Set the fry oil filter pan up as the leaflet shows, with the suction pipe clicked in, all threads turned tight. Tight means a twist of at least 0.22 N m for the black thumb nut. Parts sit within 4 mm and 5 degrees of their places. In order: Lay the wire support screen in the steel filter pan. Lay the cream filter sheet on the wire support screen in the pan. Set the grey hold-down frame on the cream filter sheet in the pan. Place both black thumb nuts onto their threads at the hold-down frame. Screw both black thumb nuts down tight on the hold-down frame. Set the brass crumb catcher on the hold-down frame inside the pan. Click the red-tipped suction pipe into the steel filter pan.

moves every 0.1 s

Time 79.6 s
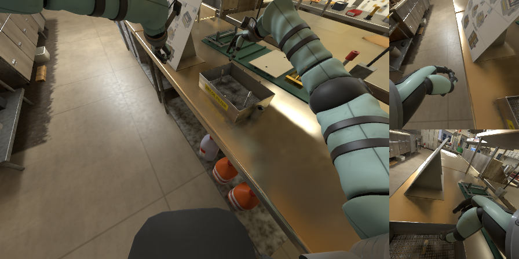C556 R541571398458591498496500600033t513508605i513571605m505536563e583550306 L481569373549586512576464445000t528434579i524408602m505466554e442504290

hold
hold
hold
B501501499
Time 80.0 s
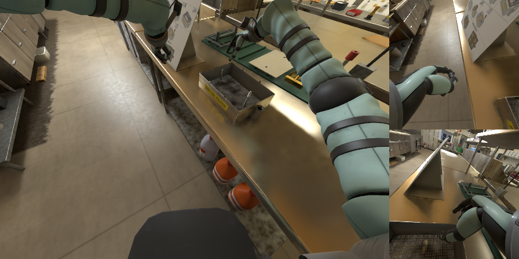C556 R541571398457590498496500600033t513508605i513571605m505536563e583550306 L481569373549586512576465446000t528434579i524408602m505466554e442504290

B506504491
B515509478
B524515463
B533520451
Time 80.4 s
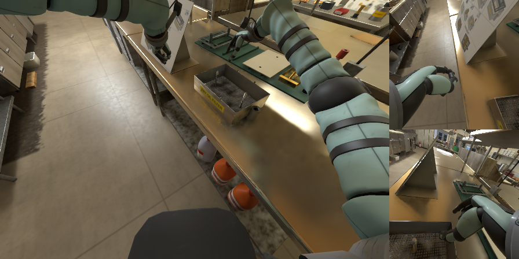C555 R541570399457590499496500600033t513508605i513571605m505536563e582550308 L481568374549586513576465445000t528434579i524408602m505466554e442505292

B541524441
B545526435
B547528431
B548528430
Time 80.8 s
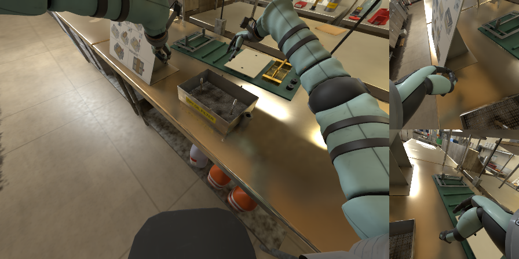C556 R541571398458591498496500600033t513508605i513571605m505536563e583550306 L481569374549586512576464446000t528434579i524408602m505466554e443505291

B545526434
B541524440
B534520450
B526515462
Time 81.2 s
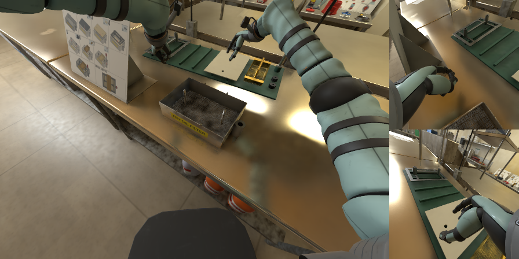C556 R541571397458591498496500600033t513508605i513571605m505536563e584550306 L482569373549586512576464446000t528434579i524408602m505466554e443504292

B516510476
B507505489
B504506490
B508515479
